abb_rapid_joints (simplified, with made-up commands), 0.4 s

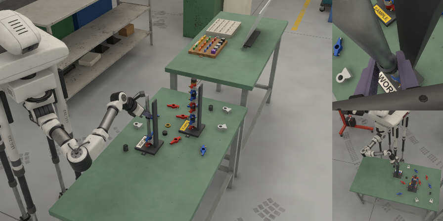R joints 10 81 -78 129 -117 69 39, 487 450 224, 11 70 -71, 99 -15 0, 27. Torso joints 580. Base. Camera 1702 -541 1354, -60 55 -58, 69 73 -2
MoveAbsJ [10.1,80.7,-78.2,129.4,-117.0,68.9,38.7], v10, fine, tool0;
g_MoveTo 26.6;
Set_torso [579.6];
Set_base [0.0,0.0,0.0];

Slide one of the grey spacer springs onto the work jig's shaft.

MoveAbsJ [12.9,72.9,-90.4,129.2,-129.8,63.4,37.9], v300, fine, tool0;
g_MoveTo 0.0;
